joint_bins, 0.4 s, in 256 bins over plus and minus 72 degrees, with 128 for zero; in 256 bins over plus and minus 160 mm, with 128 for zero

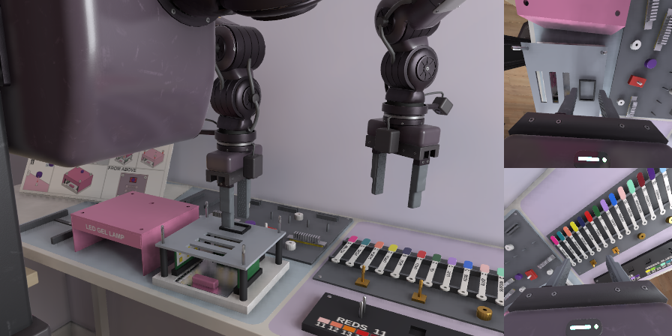R joints 113 45 -127 105 -66 10 -9, 475 -238 142, 0 1 -100, -41 -91 -1, 67. L joints 98 10 -114 112 -66 -1 104, 340 -3 93, 0 0 -100, 100 7 0, 41. Torso joints 744. Base. Camera -236 -415 375, 81 53 -27, 55 -83 1

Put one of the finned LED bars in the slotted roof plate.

128 128 128 128 128 128 128 156 144 142 118 126 135 141 48 154 128 128 128 128
